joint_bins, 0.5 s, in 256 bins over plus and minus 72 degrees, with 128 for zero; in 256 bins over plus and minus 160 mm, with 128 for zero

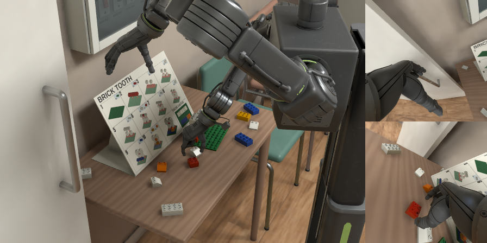R joints 13 66 -71 113 -2 -32 64, 337 -243 54, 0 0 -100, 92 40 0, 33, tips 12 8 104, 13 71 105, 5 36 62, -8 34 55, -18 33 49. L joints 138 28 -115 117 90 -68 86, 472 53 517, 0 0 -100, -100 0 0, 81, tips 13 10 103, 18 -89 104, 3 -90 105, -11 -90 102, -24 -88 86. Torso joints 811. Base. Camera 248 1093 1058, 8 -83 -55, -100 -10 0

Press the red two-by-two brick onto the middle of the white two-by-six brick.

127 127 128 126 127 129 128 103 128 128 128 128 128 128 128 128 128 128 128 128 128 128 128 128 128 128 128 128 128 128 255 128 128 128 128 128 128 128 128 128 128 128 128 128 128 128 128 128 128 128
